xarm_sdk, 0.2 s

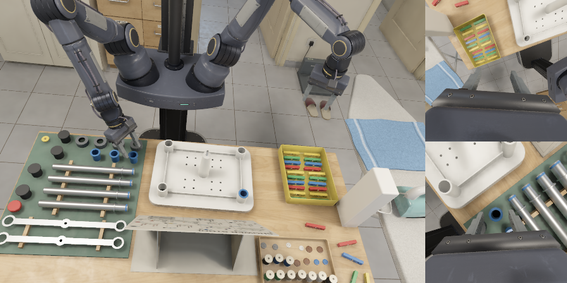R 404 -127 86, 24 36 -90, 84 -54 1, 56. L 358 500 381, 0 0 -100, -44 -90 0, 66. Base. Camera 1086 65 1061, -61 10 -79, 0 99 13
right.set_servo_cartesian([403.8, -127.1, 86.5, 179.6, -25.2, 57.4])
right.set_gripper_position(429)
left.set_servo_cartesian([358.0, 500.0, 381.4, 179.8, -0.1, -26.1])
left.set_gripper_position(509)
base.move(0.0, 0.0, 0.0)

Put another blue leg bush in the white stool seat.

right.set_servo_cartesian([404.5, -126.8, 86.3, 179.6, -25.2, 57.2])
left.set_servo_cartesian([358.1, 500.2, 381.3, 179.9, -0.1, -26.1])
base.move(0.2, -0.1, 0.0)
